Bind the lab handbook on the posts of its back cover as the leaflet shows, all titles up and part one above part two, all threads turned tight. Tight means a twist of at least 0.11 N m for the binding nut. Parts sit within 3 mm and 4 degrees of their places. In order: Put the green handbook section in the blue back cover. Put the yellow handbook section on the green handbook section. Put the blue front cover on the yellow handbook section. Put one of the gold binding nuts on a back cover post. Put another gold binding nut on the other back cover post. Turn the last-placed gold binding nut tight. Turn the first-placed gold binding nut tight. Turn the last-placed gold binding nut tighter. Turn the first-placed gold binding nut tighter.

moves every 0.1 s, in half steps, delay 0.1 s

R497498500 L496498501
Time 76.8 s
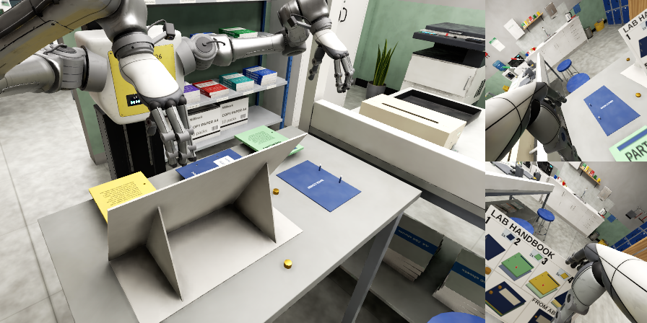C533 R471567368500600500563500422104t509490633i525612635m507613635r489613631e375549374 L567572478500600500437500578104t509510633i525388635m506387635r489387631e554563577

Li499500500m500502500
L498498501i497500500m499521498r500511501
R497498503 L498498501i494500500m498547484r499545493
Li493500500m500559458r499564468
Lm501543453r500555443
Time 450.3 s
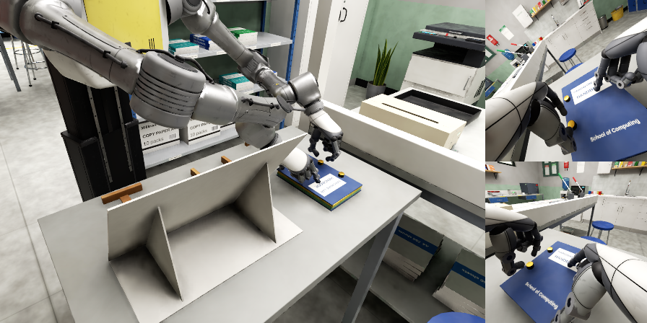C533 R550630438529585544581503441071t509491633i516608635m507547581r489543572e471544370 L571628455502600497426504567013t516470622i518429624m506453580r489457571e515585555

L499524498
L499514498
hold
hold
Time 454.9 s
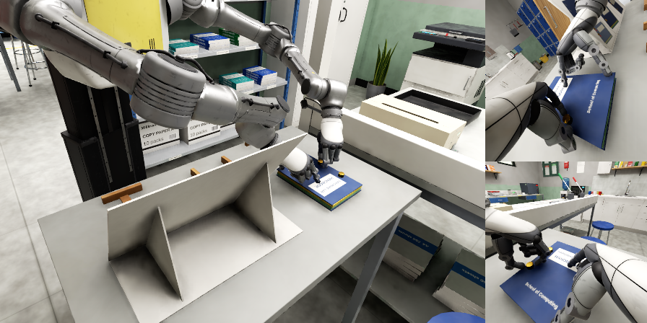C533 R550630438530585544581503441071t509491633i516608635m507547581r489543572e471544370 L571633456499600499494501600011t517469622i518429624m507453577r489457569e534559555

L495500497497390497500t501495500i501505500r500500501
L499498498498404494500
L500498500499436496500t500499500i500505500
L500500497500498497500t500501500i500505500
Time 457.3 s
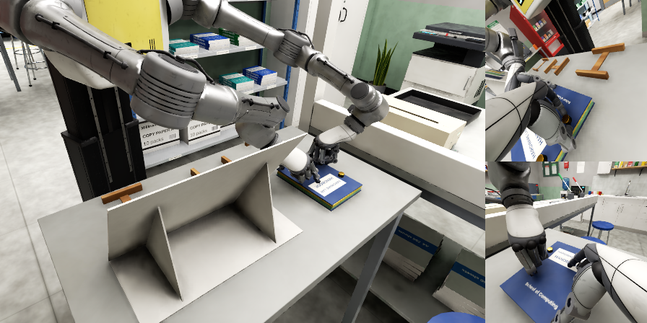C533 R550630438530585544581503441071t509491633i516608635m507547581r489543572e471544370 L571633455497600499598503521011t517468622i518429624m507453575r489456566e544558519

L497500500500482500500t500501500m500500504r500500503
L497500500500440500500m500500504r500500504
L500500503500402500500t500501500m500500503e484502598
L501498504498384501500m500500502r500500502
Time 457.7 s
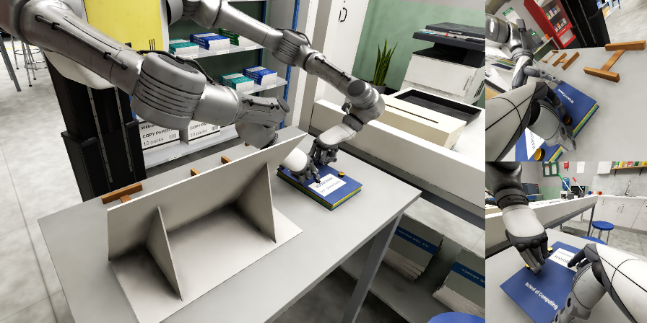C533 R550630438530585544581503441071t509490633i516608635m507547581r489543572e471544370 L571633454497600499589503546012t517469622i518429623m507453578r489457570e544558524

L501498504497384500500
L498498501497388500500
L497498500496394498500
L494498500496402498500e456520572
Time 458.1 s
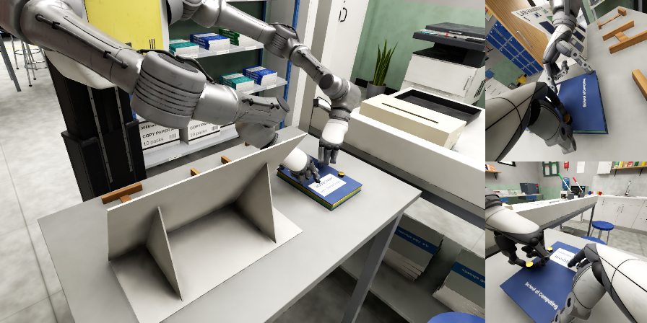C533 R550630438529585544581503441071t509491633i516608635m507547581r489543572e471544370 L571633455498600499528502596012t516469622i518429623m507453580r489457571e538557547

L492498497496406498500e432578553
R493522501 L492500497496402498500t500497500i500502500e414622529
L494500500497392497500t501496500i500504500e402640499
L498498501499402496500
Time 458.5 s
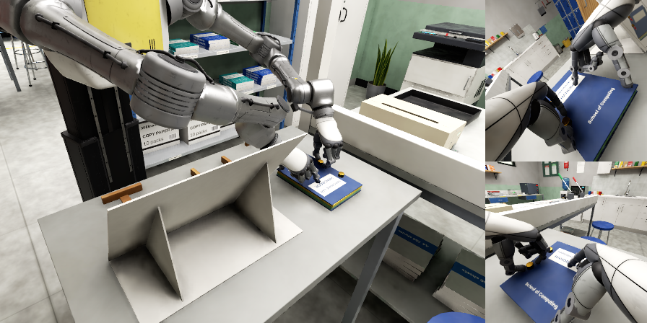C533 R550630438530585544581503441071t509491633i516608635m507547581r489543572e471544370 L570633455500600498461502592011t517468622i518429623m507453580r489457571e526569558

L500498500499430496500t501496500i501504500
L502500499500488497500t500499500i500504500
L500502497502556499500t500501500i500504501
L500502497502598499500t500501500i500504501
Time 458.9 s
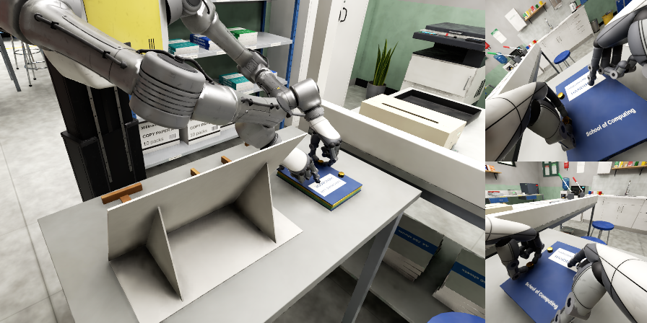C533 R550630438530585544581503441071t509491633i516608635m507547581r489543572e471544370 L570632455501600497435503576006t517466622i518434623m507453580r489457571e515585555

L504500502499604498500t500499500i500501500
L503498503498598501500t501494498i501503498m500500499r500500499e578396478
L503500503500598503500t501490497i501506496m500500497r500500497
L502498499500600503500t501490497i502509496
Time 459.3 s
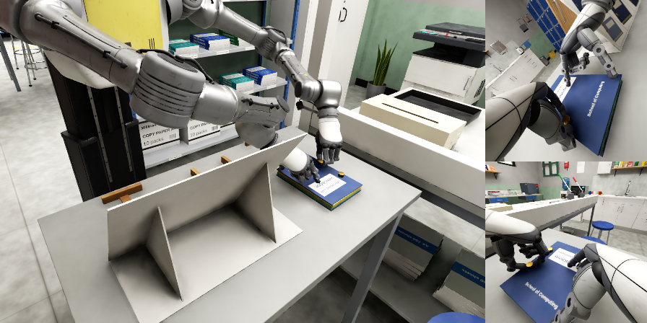C533 R550630438530585544581503441071t509491633i517608635m507547581r489543572e471544370 L571633455500600497501503600005t517465622i519435624m507453579r489457571e531563557

L500496497500604503500t500492498m500500496r500500497
L497496497500612503500t500493498m500500497r500500497
L497498497501618502500t500494498m500500497r500500497
L496498498501620502500t500494498i501509496m500500497
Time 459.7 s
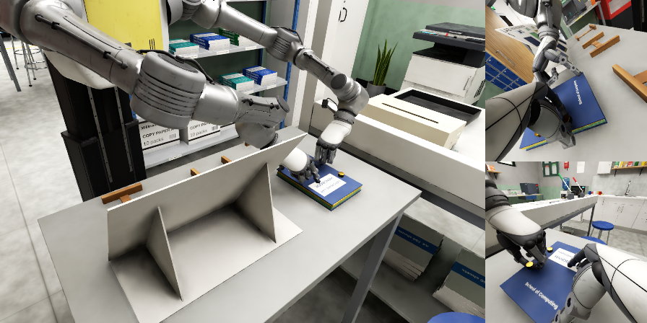C533 R550630438530585544581503441071t509491633i517608635m507547581r489543572e471544370 L571633455498600497576503565003t518463621i519434624m507453575r489456566e541560534

L497496500501596502500t500497499i500504498m500500499r500499500
L497496500503562500500t500501500i501500500m500500502r500500502
L498498501503530500500i501499500
L498498501503510500500t500501500
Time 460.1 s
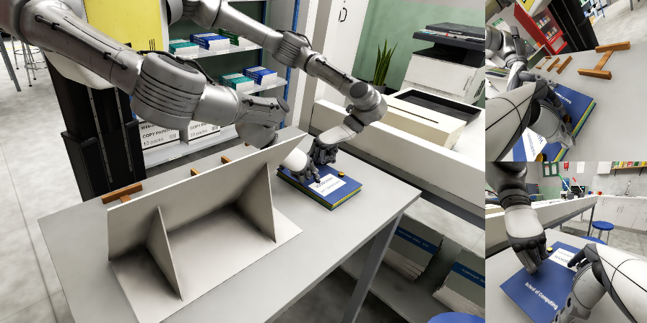C533 R550630438530585544581503441071t509490633i517608636m507547581r489543572e471544370 L570633455497600498597503523004t517464622i519433624m507453574r489456567e544559521

L500498500503472500500t500501500i500500499
L500500500502430499500t500502500i500499500e491502566
L500500503500404500500t499504500i499497500
L500498503498398501500t500503500i499497500
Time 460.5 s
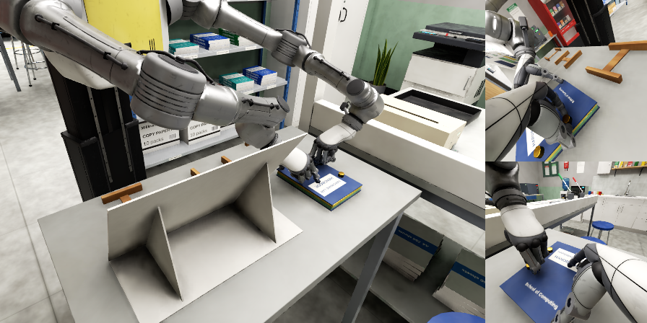C533 R550630438530585544581503441071t509490633i517608636m507547581r489543572e471544370 L571633455498600500587502549007t517465622i519431624m507453576r489456567e543559526

L498498501497396500500i499497500
L498498501497396500500t500501500i500499500m500500502r500500502e468490601
L498498501497398500500t500501500m500500503r500500503
R493524501 L497498500496400498500i500501500m500500503e453524574
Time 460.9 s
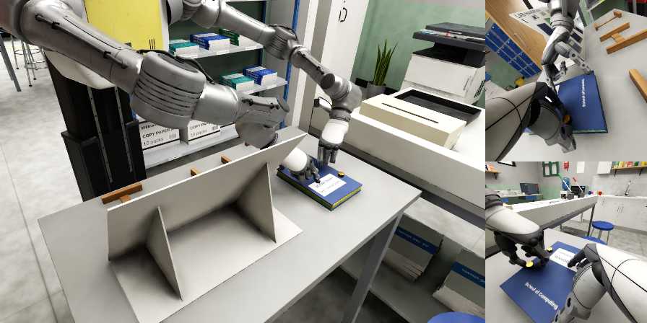C533 R550630438530585544581503441071t509490633i517608635m507547581r489543572e471544370 L571633455498600499532502595011t517468622i518428624m507453577r489457568e538559547

L493498498496402498500t500501501m500500503r500500502e436566557
L493498498496402498500
L495498497497400497500r500500501
L495500497497398497500
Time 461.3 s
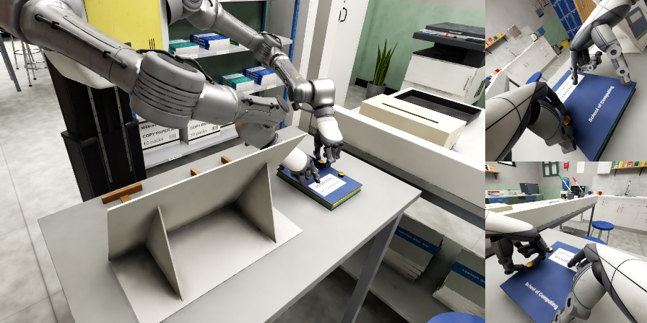C533 R550630438530585544581503441071t509491633i517608635m507547581r489543572e471544370 L571632456500600498464502593011t516469623i518429624m507453580r489457571e527568558

L499500498497416497500
L500500500499456496500
hold
L499500498502498499500
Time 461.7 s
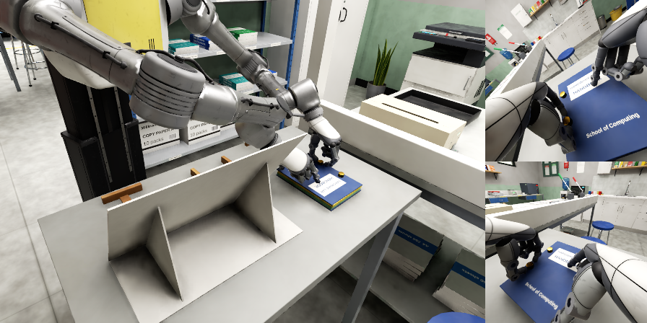C533 R550630438530585544581503441071t509491633i517608636m507547581r489543572e471544370 L571632456502600497426503567012t516469623i518429624m507453580r489457571e515586555

hold
hold
hold
hold
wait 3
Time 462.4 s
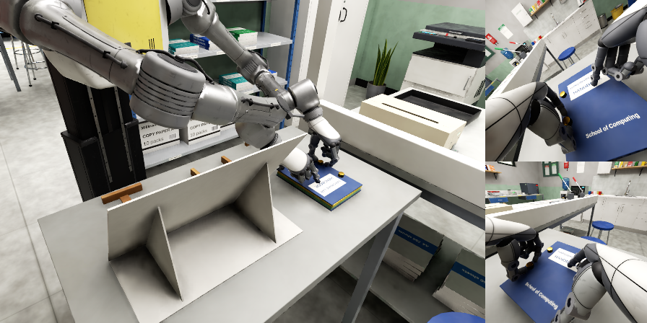C533 R550630438530585544581503441071t509491633i517608636m507547581r489543572e471544370 L571633455502600498426503567012t516469623i518429624m507453580r489456571e514586554

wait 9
Le493510495
Le476532484
Le458554470
L499500498e449562459
Le447562450
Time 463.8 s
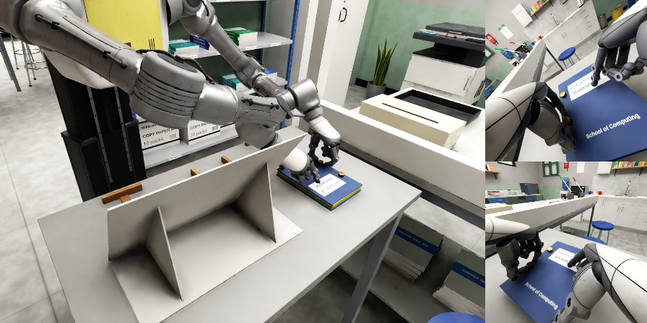C533 R550630438530585544581503441071t509491633i517608636m507547581r489543572e471544370 L571632455502600497426503567012t516469623i518429624m507453580r489456571e510592552

Le445560445
Le448554442
L500500500e465534456
hold
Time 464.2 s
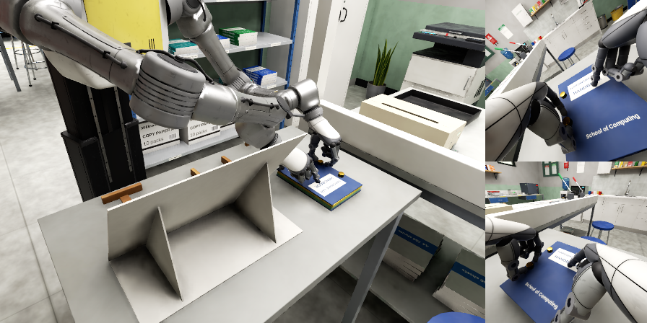C533 R550630438530585544581503441071t509491633i517608635m507547581r489543572e471544370 L570632455502600497426503567012t516469623i518429624m507453580r489456571e497605539

hold
hold
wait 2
L499500498500502500500t501497500i500503500
Lt501494500i500505500
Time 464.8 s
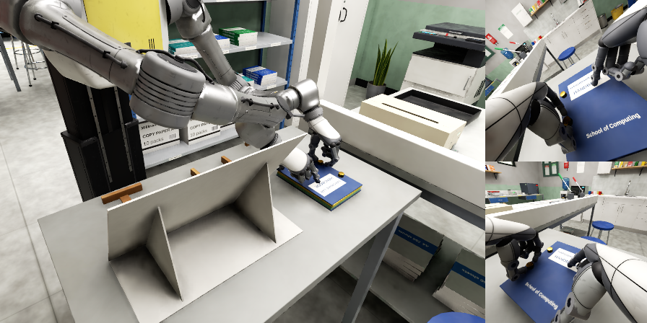C533 R550630438530585544581503441071t509491633i517608636m507547581r489543572e471544370 L571632455502600498426503567012t516469623i518429624m507453580r489456571e497605539

L499500498i500505500
L499500498500506500500t500499500i500505500
L500500497500544500500t500500499i501505500
L500500497500588500500t500498499i500501499
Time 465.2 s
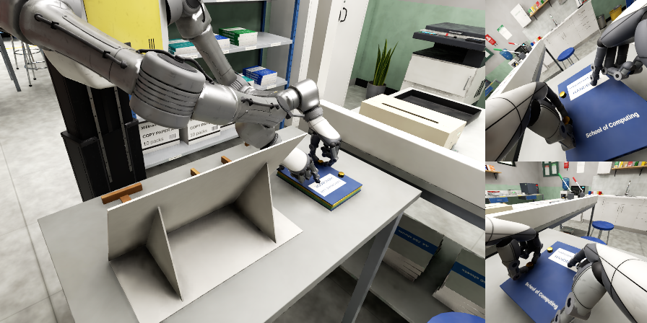C533 R550630438530585544581503441071t509491633i517608635m507547581r489543572e471544370 L570633455502600497429503571006t517466623i518434624m507453580r489456571e500603542

R494524502 L502500499500612500500t501493498i501503498m500500499r500500499e603404556
L503498500498618501500t501489497i501506497m500500497r500500497
Ri496490502 L502498499498618501500t501488496i501509496m500500496e599416481
L502496496498618501500t501489497r500500497
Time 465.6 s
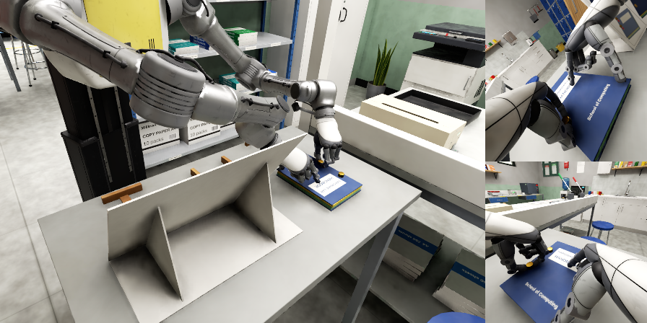C533 R550630438529585544581503441071t509491633i517608635m507547581r489543572e471544370 L570633455501600498489502599004t517465622i519435623m507453579r489456570e516588549

L499496496498618504500t501490497i502509496m500500497r500500497
Ri496491501 L499496496500618503500t501490497m500500497r500500497
Ri496492501 L499496496500620503500t501491497m500500497r500500497
Ri496494501 L499496496501614502500t500493498i501507497
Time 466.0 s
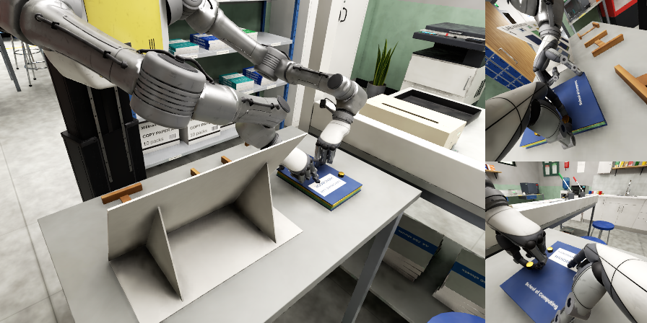C533 R550630438529585545581503441070t509490632i516606636m507547581r489543572e471544370 L570633455498600497574503568003t517463622i519435623m507453574r489456566e535574530

Ri497496500 L499496498501584502500t500498499i500503499m500500501r500500501
Ri496497500 L499496498503550500500t500501500i499500500m500500502
Ri496498500 L500496500503524500500
Ri496499500 L500498500503500500500t500501500i500500499
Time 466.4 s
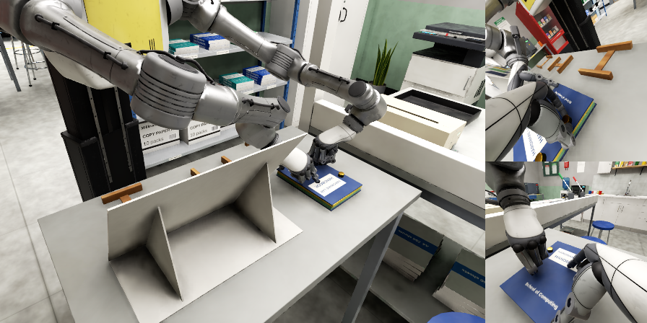C533 R550630438529585545581503441070t509490632i516606636m507547581r489543572e471544370 L570633455497600498597504524004t517464622i518434624m507453574r489456566e538570519

Ri496500500 L500500500503454500500t500501500i500500499
Ri496500499 L500500500500410500500t499503500i500498499
Ri496501499 L500500503500388500500t499504500i500496500
L498498504498382501500i500497500
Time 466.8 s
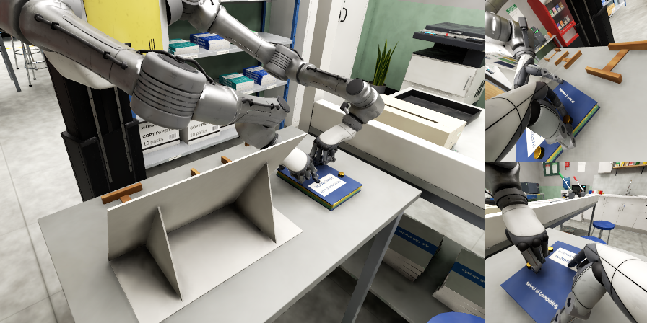C533 R550630438529585545581504441070t509491633i516608636m507547581r489543572e471544370 L571633454497600499587503550006t517465622i518432623m507453575r489456566e536572526

Ri496503499 L498498501497380500500m500500502r500500503
L498500501497382500500t500501500m500500504r500500504e425550588
Ri496503498 L498500501496382498500t500501500r500500504
Ri496503498 L497500500497382497500t500498500i500501500m499500503r500500503e405578531
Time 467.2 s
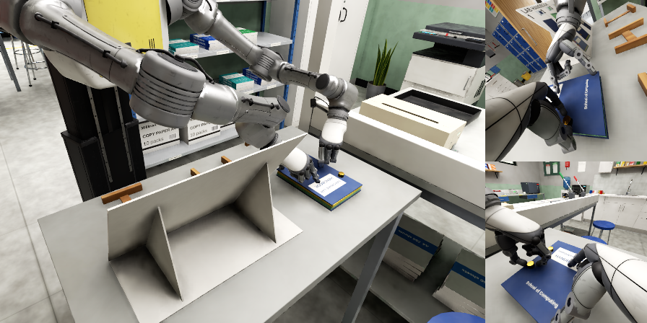C533 R550630438528585545581504442070t509493633i516610635m507547581r489543572e471544370 L571633455498600498512502599011t517469622i518429623m507453578r489457569e520584549

L496498498497382497500t501495500i500504500
Ri496503498 L496498498497388497500e397600454
L497498500499414496500t501495500i500504500
L499500498500456497500t500501500i500505500
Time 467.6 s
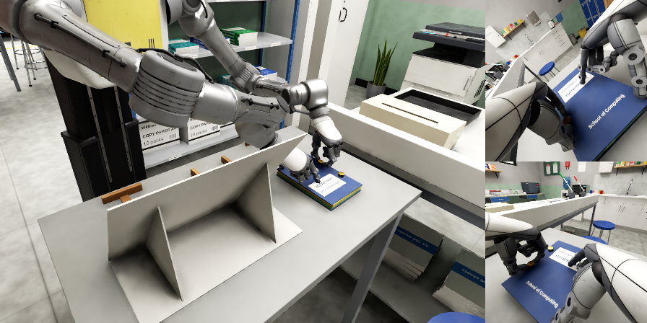C533 R550630438528585545581504442070t509493633i516611634m507547581r489543572e471544370 L571632455501600497444503583007t517466622i518432624m506453580r489457571e505598547

L500502497502524499500t500501500
Ri497500500 L500502497502582499500i501505500
Ri497498500 L503500500502612499500i501505500e602398552
Ri497497501 L503500500500618500500t500496499i500503499
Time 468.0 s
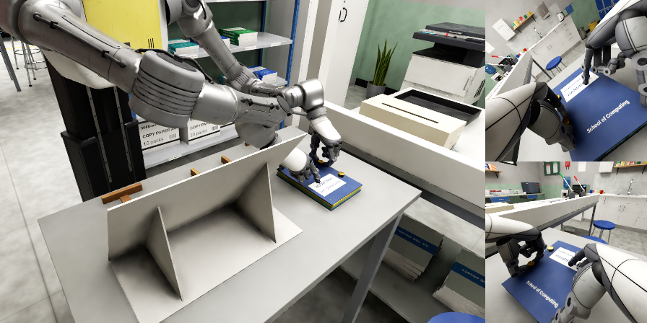C533 R550630438528585545581504442070t509493633i516611634m507547581r489543572e471544370 L570633455502600498459503591006t517467623i519435624m506454579r489457572e512591550

Ri497496501 L502500499500618503500t501492498i501505497m500499498r500500497e597414478
Ri497494501 L500500500498618504500t501489496i501508495m501500496
Ri497494501 L499498498498618504500t501490497i502509496r500500497
Ri497493501 L499498498500618503500t501491497i502510496m500500497r500500497
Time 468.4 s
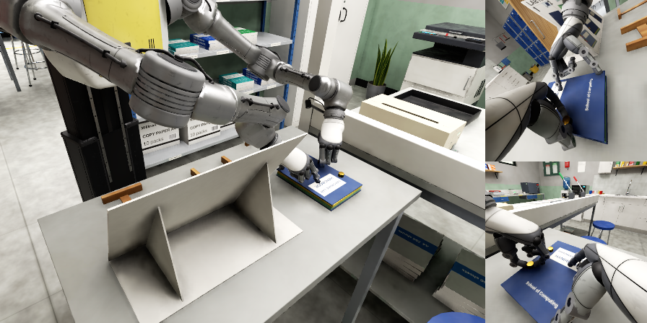C533 R550630438529585545581503441070t509492633i516609635m507547581r489543572e471544370 L571633455500600498530502595004t517465622i519436623m507453578r489456569e526578546

Ri498492502 L497498497501620502500t501492498i502510496m500500497r500500497
R494522500i498492502 L499496498501614502500t500494498i501508497
Ri498491502 L497496500501584502500t500498499i500503499m500501500r500500501
Ri497490502 L498498501501550502500t500501500i500500499m500500502r500500502
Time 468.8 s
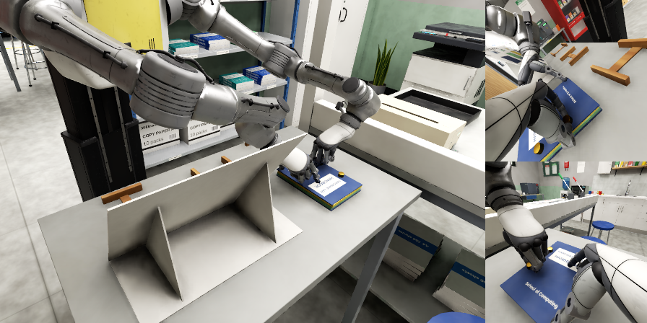C533 R550630438529585544581503441071t509491633i517608635m507547581r489543572e471544370 L570633454497600498593503535003t517463622i519435624m507453573r489456566e539569521

R494522502 L498498501503524500500i500500499
Lt500501500i500500499r500500501
Lt500502500i500500499
Ri497491501 Lt499504500i500498500
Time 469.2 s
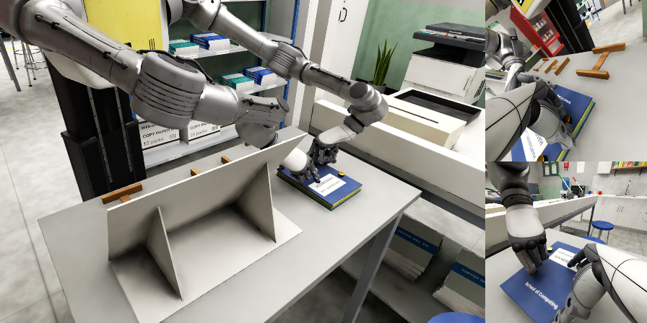C533 R550630438529585544581503441071t509491633i517608636m507547581r489543572e471544370 L570633454497600499598503521006t517465622i518433624m507453575r489456568e539568518

Ri497492501 Li500497500
Lt500502500
Lm500500501r500500501
Lt500501500m500500503r500500502
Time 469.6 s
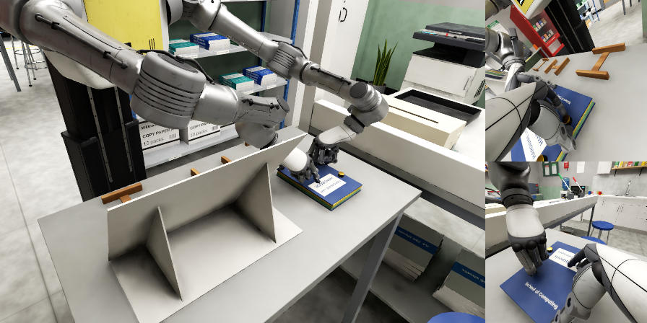C533 R550630438529585544581503441071t509491633i517608635m507547581r489543572e471544370 L570633455497600499598503521011t517468622i518430624m507453576r489456568e540568518

L500500500500472500500m500500504r500500502
Ri497491502 L500500500500426500500r500500502
L500500503500394500500
L498498504498382501500r500500501
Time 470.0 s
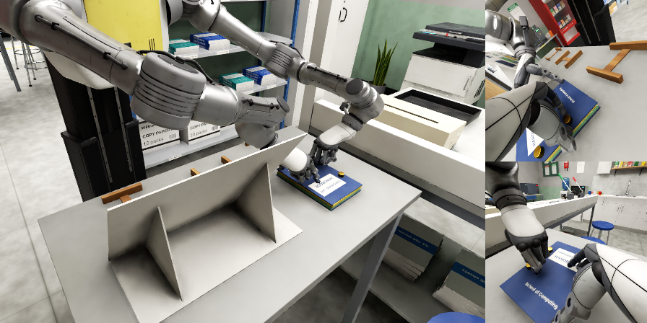C533 R550630438530585544581503441071t509491633i517607636m507547581r489543572e471544370 L571633454497600499586503551011t516469622i518429624m507453579r489457570e538570524

L500498503497380500500
Ri497493501 L498498501497380500500
Ri497494501 L497500500497382497500e426548579
Ri497495501 L496498501497382497500
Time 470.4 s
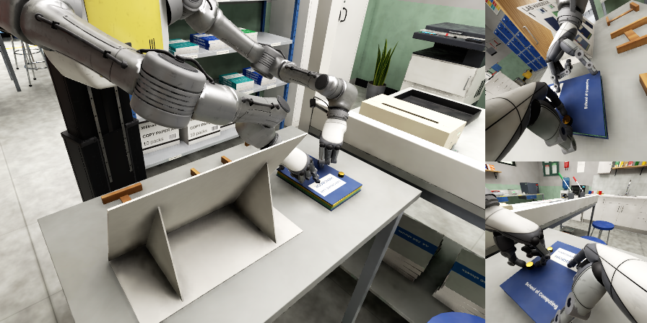C533 R550630438529585544581503441070t509491633i516607636m507547581r489543572e471544370 L571633455498600499519502598012t516469622i518429624m507453580r489457571e527577546

Ri497495500 L496498498496382498500t500497500i500504500e404590514
Ri497496500 L496498498497384497500t501496500i500505500
Ri497497500 L496498498499404496500
Ri497499500 L499496498499436496500t501496500i501505500
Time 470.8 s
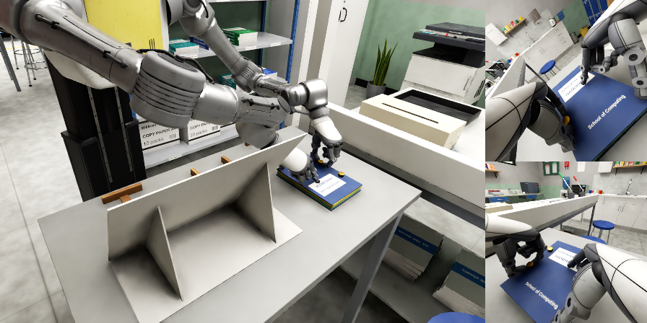C533 R550630438529585545581504441070t509491633i517607636m507547581r489543572e471544370 L571633455500600497442502581007t517467622i518433624m507453580r489457571e509593550

Ri497500499 L499500498500496497500t500501500i501505500
Ri496501499 L500502497500562497500t500499500i500501500e550446537
R496524501i496501499 L502502499502604499500t500495499i500504498m500500499r500500499
Ri496502499 L503500500500616500500t501491498i501507496m500500497r500500497e603392525
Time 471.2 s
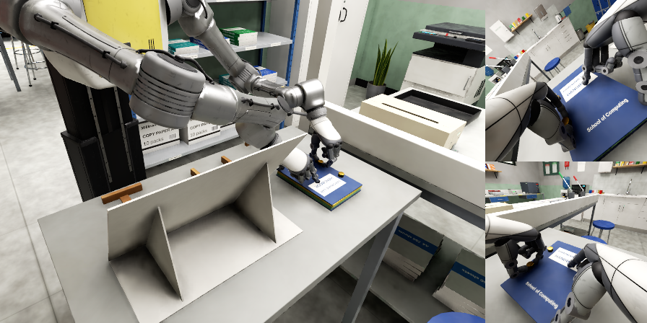C533 R550630438529585545581504441070t509491633i516608636m507547581r489543572e471544370 L570633455502600497452503588006t517467622i519435624m507453580r489457571e507595549

Ri497503499 L503498500498618501500t501490497i502508496m500500496
L502498499498618501500t501490497i502509496r500500497e586430450
Ri496503498 L503496497500618503500t501491497m500500497r500500497
Ri496503498 L500496497500618503500t501491497m500500497r500500497
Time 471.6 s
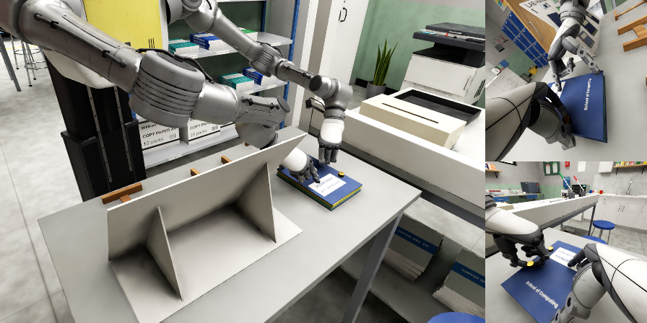C533 R550630438528585545581504442070t509492633i516609635m507547581r489543572e471544370 L570633455500600497532502595003t517464622i519435623m507453576r489456568e526577549

Ri496504498 L500496497500618503500t501492497m500500497r500500497
L500498497500618503500t500492498m500500497r500499497
Ri496506497 L500496497501598502500t500496499i500505498m500500499r500500499
Ri496506497 L500496497503564500500t500501500i500501500m500500502r500500502
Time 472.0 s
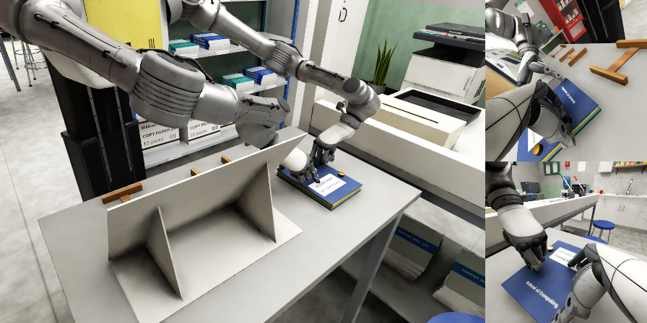C533 R550630438528585545581504442070t509492633i516609635m507547581r489543572e471544370 L570633455497600497591504541003t517464622i519435623m507453572r489456564e538569527

Ri496507497 L499496498503532500500i500500499
L500498500t500501500i501500500
Ri496508497 L500500500501478502500t500501500i501500499
R497522500 L502500499501436502500t500502500i500499500
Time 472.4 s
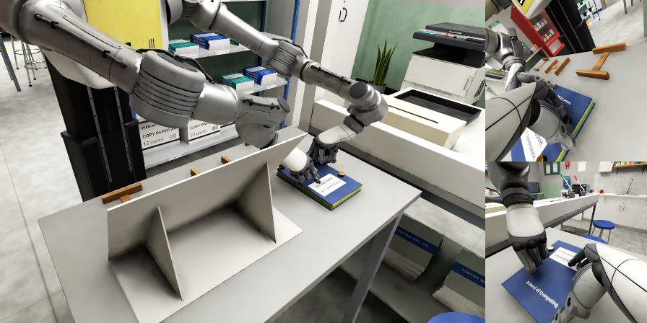C533 R550630438528585545581504442071t509493633i516613634m507547581r489543572e471544370 L570633455497600499596504527006t517465622i519433624m507453574r489456566e540568520

L501500502500408500500t499504500i499497499
Ri497504498 L501498504500398500500
L500498503499396498500t500502500
Ri498501499 L498498501497396500500i500499500m500500503r500500503
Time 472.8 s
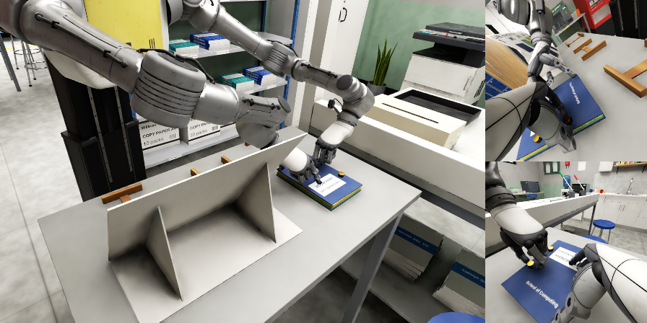C533 R550630438528585545581505442072t509493633i516615633m507547581r489543572e471543370 L571633455497600499565503576011t517469622i518430623m507453574r489456566e535571534

L497498500497396500500m500500504r500500504
Ri498500500 L497500500497396500500t500501500m500500505
Ri498499500 L497500500497396497500r500500502
L494498500497396497500e419578519
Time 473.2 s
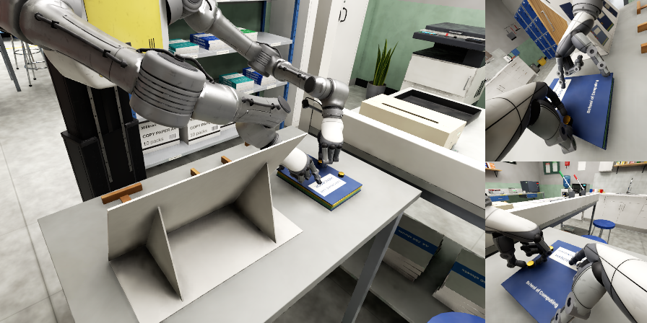C533 R550630438528585545581505442072t509493633i516615633m507547581r489543572e471544370 L571633455499600498497502600011t516469622i518430623m507453579r489456570e524577551

Ri498498500 L496496498497398497500r500500501
L496500498497398497500
Ri498496501 L499500498499420496500
Ri499494502 L497500500500460497500
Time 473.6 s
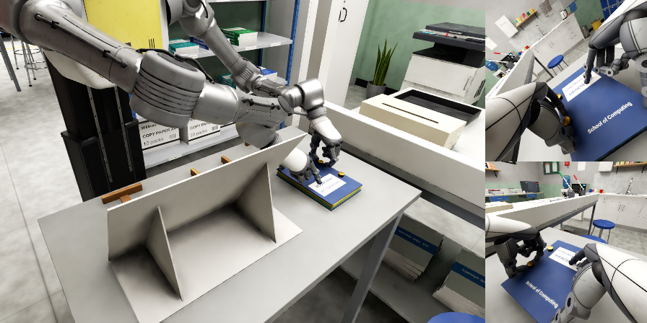C533 R550630438528585545581504441073t509492633i516615633m507547581r489543572e471544370 L570632455501600497433503574012t516470622i518430623m507453580r489456571e508594550

Ri499492502
R496524501i499490503 L500500500502498499500
Ri499489503
Ri499487503 L499498498
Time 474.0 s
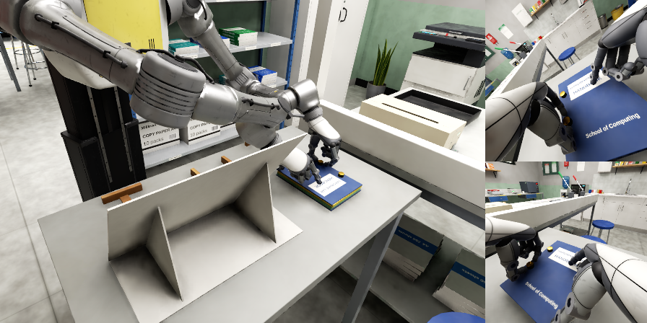C533 R550631438529585545581504441073t509491633i516614633m507547581r489543572e471544370 L571633455502600497426503567012t516470622i518430623m507453580r489456571e503599547

Ri499486503
R494522502i499485504
Ri499485504
hold
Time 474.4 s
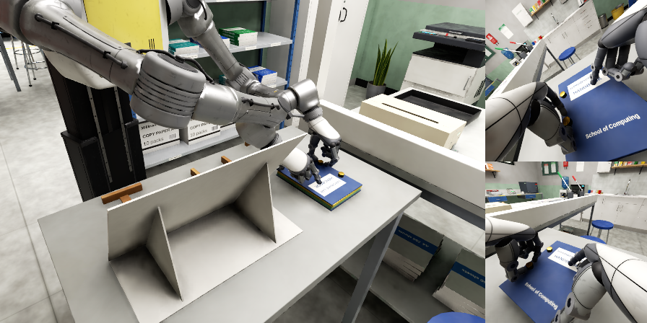C533 R550631438529585544580504440073t509490632i517612634m507547581r489543572e471544370 L571633455502600497426503567012t516470622i518430623m507453580r489456571e503599546

hold
L499500498500502500500t500499500i499501500
L499500498500504500500t501496501i500504501
L499500498500502500500
Ri498486503 L499500498500506500500t501495500i501504500
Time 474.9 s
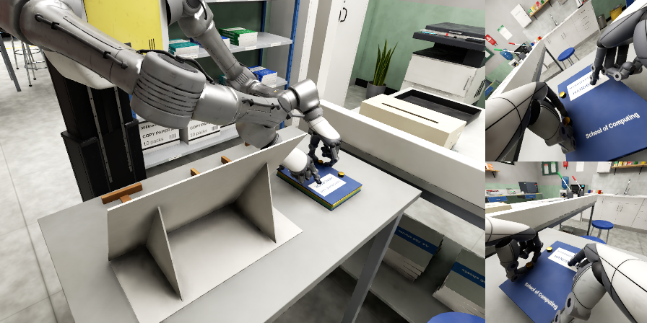C533 R550631438529585544580504440073t509490632i517611635m507547581r489543572e471544370 L571633455502600498427503568008t517467623i518432624m507453580r489456571e504599547

L499500498500544500500t500499500i501505500
L500500497500588500500i500505500e576416549
L502500499500612500500i500505500
L503500500498616501500t501495499i500502499e600392507
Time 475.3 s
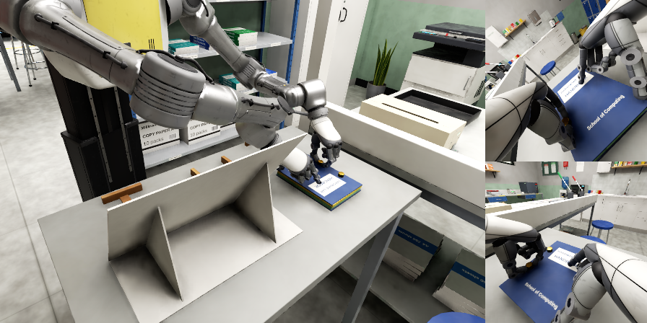C533 R550630438529585544580504440073t509490632i517611635m507547581r489543572e471544370 L570633455502600498469503595006t517467623i519436624m507453580r489456571e516585554

R493524501 L504500502500616503500t501490497i501505497m500500497r500500497
L502500499500618503500t501487496i501508495
L500498497500620503500t501489497i502509496m500500496r500500497
L497498497500620503500t501491497m500500497r500500497
